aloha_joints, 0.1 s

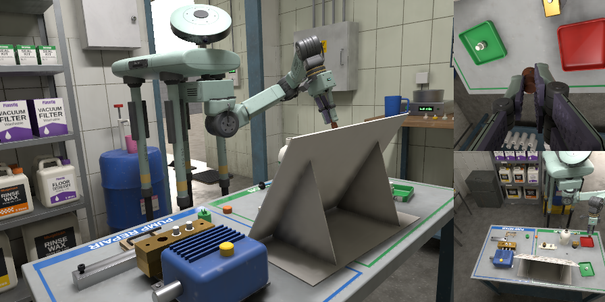R joints -67 108 59 115 76 99 62, 668 41 232, 32 3 -95, -86 42 -27, 10. Torso joints 588. Base. Camera 1055 -1036 361, -60 77 -20, 79 61 -6
[-1.177, 1.882, 1.032, 2.002, 1.329, 1.736, 1.074, 0.08, 0.588, 0.000, 0.000, 0.000]

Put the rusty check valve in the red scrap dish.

[-1.252, 1.794, 1.084, 2.125, 1.379, 1.720, 1.189, 0.00, 0.589, 0.000, 0.000, 0.000]
